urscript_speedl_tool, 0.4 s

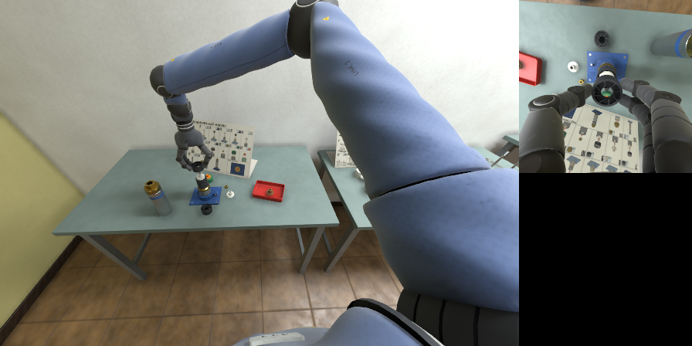R -281 490 614, 1 100 -1, -100 1 -5, 43, tips 0 -33 176, 15 33 178, -15 33 178. Base. Head -16 41. Camera 706, 0 66 75, 100 0 0

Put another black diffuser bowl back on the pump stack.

speedl(in_tool([0.002, 0.000, 0.014, 0.00, 0.00, 0.00]), a=5)
rq_move(208)
set_thumb([0.000, 0.000, 0.000])
set_index([0.000, 0.000, 0.000])
set_middle([0.000, 0.000, 0.000])
set_base([0.000, 0.000, 0.000])
set_head([0.00, 0.00])
